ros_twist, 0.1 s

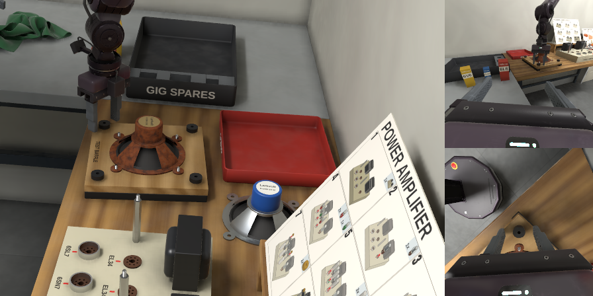R 429 -66 53, 0 0 -100, 99 10 0, 57. L 408 350 162, 38 -91 -15, -93 -37 -8, 110. Base. Camera -425 -1094 840, 66 53 -53, 67 -73 10

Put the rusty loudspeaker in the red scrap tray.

right_twist: {linear: {x: 0.000, y: 0.000, z: 0.000}, angular: {x: 0.00, y: 0.00, z: 0.00}}
right_gripper: {position: 0.062}
left_twist: {linear: {x: 0.000, y: 0.000, z: 0.000}, angular: {x: 0.00, y: 0.00, z: 0.00}}
left_gripper: {position: 0.110}
cmd_vel: {linear: {x: 0.000, y: 0.000}, angular: {z: 0.00}}
